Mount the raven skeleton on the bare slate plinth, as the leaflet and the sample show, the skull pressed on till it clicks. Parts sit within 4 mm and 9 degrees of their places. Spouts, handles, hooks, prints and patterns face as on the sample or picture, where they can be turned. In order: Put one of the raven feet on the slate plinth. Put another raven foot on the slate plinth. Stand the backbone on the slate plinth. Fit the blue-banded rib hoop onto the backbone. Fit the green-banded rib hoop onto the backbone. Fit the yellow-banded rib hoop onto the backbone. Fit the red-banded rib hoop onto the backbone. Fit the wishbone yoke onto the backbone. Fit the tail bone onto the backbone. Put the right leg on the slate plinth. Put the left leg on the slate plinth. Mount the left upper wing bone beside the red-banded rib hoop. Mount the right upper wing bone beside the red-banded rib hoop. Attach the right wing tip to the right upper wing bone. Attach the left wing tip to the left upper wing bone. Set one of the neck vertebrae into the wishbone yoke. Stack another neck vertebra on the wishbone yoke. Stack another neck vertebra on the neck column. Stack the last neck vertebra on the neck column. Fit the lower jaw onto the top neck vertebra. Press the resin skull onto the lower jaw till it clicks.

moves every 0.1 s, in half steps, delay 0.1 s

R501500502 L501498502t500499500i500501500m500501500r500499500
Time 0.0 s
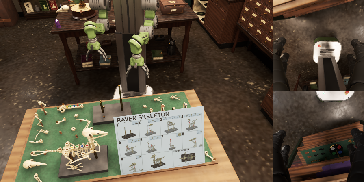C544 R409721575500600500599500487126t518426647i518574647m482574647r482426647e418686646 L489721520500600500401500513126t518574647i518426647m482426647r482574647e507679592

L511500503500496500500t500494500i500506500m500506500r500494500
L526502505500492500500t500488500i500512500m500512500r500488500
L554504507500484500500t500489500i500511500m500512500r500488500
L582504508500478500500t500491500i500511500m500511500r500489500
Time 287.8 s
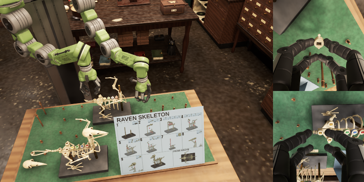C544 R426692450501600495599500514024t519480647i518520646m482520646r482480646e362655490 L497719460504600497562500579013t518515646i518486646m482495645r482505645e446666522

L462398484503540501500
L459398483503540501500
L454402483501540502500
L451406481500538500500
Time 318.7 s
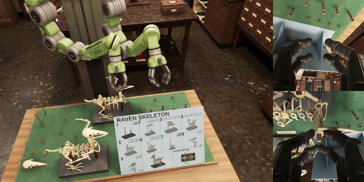C544 R465688450505593463599500514013t519487646i518516646m482505645r482495645e400662505 L521677446518588456592500538024t518520646i518480647m482480646r482520647e473671520

Rt500505498i500493498m500493497r500507497
Rt500499500i500501500m500501500r500499500
Rt500499500i500501500m500501500r500499500
Rt500498500i500501500m500501500r500499500
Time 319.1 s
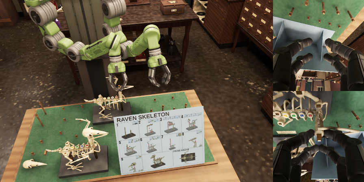C544 R464688449504593463599501514017t519485646i518518646m482507646r482494646e400662505 L521677446518588456592500538024t518520646i518480647m482480646r482520647e473671520

Rt500498500i500502500m500502500r500498500
Rt500494500i500505500m500507500r500493500
Rt500494500i500507500m500512500r500487500
Rt500497500i500505500
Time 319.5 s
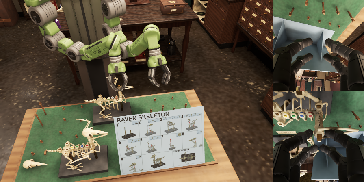C544 R464688450504593463599501514025t519481646i518521646m482511646r482489646e400662505 L521677446518588456592500538024t518520646i518480647m482480646r482520647e473671520

Ri500501501m500508501r500492501
R497496502t500500501i500498501r500496501
R497482502i500497500
R496466500
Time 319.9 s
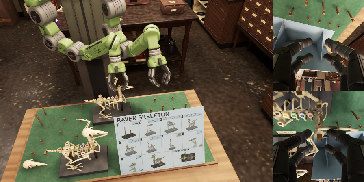C544 R464687450504593463599501514029t519479647i518524647m482521646r482480647e400662506 L521677446518588456592500538024t518520646i518480647m482480646r482520647e473671520

R487452494500502500500r500499500
R472448485500506500500t500498500i500501500m500503500r500497500
R446464465502514499500t500492500i500507500m500508500r500492500
R423484449501520497500t500491500i500509500m500509500r500491500
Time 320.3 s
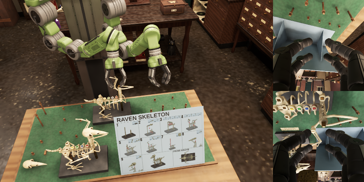C544 R461678447504593463599501512029t519478647i518523647m482522647r482478647e400658504 L521677446518588456592500538024t518520646i518480647m482480646r482520647e473671520

R408496439501524497500i500507500m500507500
R404500437501526497500
R402500433501526497500
R402500433501526497500
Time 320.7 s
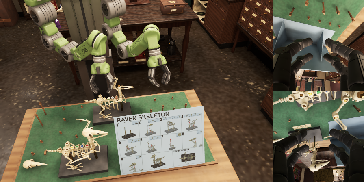C544 R443678434500593464600498495045t519470647i518531647m482530647r482470647e393658500 L521677446518588456592500538024t518520646i518480647m482480646r482520647e473671520

R403498435499526498500
R403498435499526498500
R403500435499526498500e472496470
R403500435499526498500e472496470
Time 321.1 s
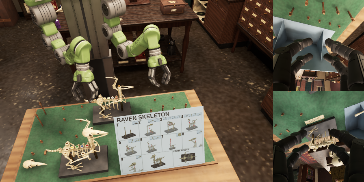C544 R423678420495594465597496477045t519469647i518531647m482531647r482470647e386659495 L521677446518588456592500538024t518520646i518480647m482480646r482520647e473671520

R402506436499526498500e471498468
R402514436499526498500
R404524437497528499500
R410532438497528499500
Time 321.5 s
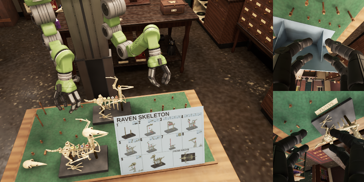C544 R404680406490594466591495459045t519469647i518531647m482531647r482470647e380659488 L521677446518588456592500538024t518520646i518480647m482480646r482520647e473671521

R415546442496526498500
R417556446496526498500
R421566448494526499500
R423568449494526499500
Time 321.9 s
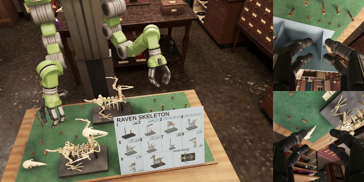C544 R387690394485593467582493443045t519469647i518531647m482531647r482469647e375663482 L521677446518588456592500538024t518520646i518480647m482480646r482520647e473671521

R425572450494526499500
R425570450494524499500
R425570450494524499500
R425570450494524499500
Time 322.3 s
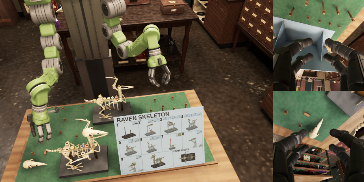C544 R371704383480593468570490429045t519469647i518531647m482531647r482469647e370668477 L521677446518588456592500538024t518520646i518480647m482480646r482520647e473671521

R425572450493526497500
R426570449493526497500
R430568452494524499500
R435562456493520500500
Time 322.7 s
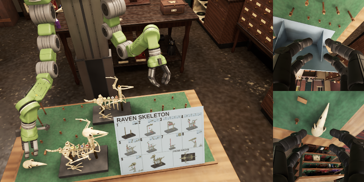C544 R355719372476592470555487418045t519469647i518531647m482531647r482469647e365667470 L521677446518588456592500538024t518520646i518480647m482480646r482520647e473671521

R449548468493516500500
R467530478494510499500
R485514491497506499500
hold
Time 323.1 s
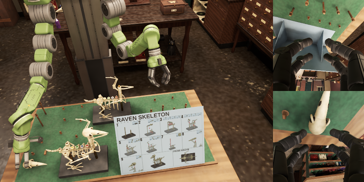C544 R346728365473591470547485413045t519469647i518531647m482531647r482469647e361663462 L521677446518588456592500538024t518520646i518480647m482480646r482520647e473671521

hold
hold
hold
hold
R501498502
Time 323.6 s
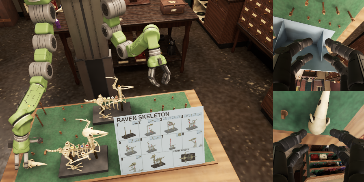C544 R346728365473591469546484413045t519469647i518531647m482531647r482469647e361662462 L521677446518588456592500538024t518520646i518480647m482480646r482520647e473671521

R503498501
hold
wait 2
R500508504
R500518504501498502500
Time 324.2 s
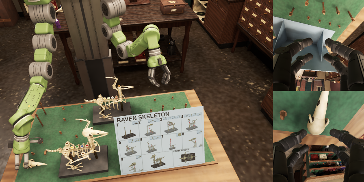C544 R346728365473591469546484413045t519469647i518531647m482531647r482469647e361662461 L521677446518588456592500538024t518520646i518480647m482480646r482520647e473671521

R499524503
R498520501
R499512503
hold
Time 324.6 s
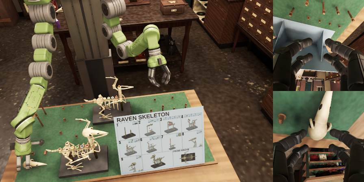C544 R346733365472591470547485413045t519469647i518531647m482531647r482469647e362662460 L521677446518588456592500538024t518520646i518480647m482480646r482520647e473671521

R500498504
Rt500504500i500497500m500497500r500504500
Rt500506500i500495500m500495500r500506500
Rt500506500i500495500m500495500
